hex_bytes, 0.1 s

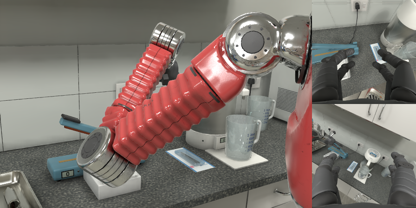R 464 -29 917, -69 29 67, 58 -34 74, 126, tips 18 -74 147, 18 74 147, -18 74 147, -18 -74 147. L 14 245 1017, -7 71 70, 97 -11 21, 55, tips 18 40 147, 18 -31 147, -18 -31 147, -18 31 147. Camera 553, 1 27 96, 100 -4 0

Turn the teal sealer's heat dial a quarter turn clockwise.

7FB8067F980080080000080080080080080080080080080080080080074B7B18E888B79B7CEB4F8007DE80080082B80180082B8018007D5801
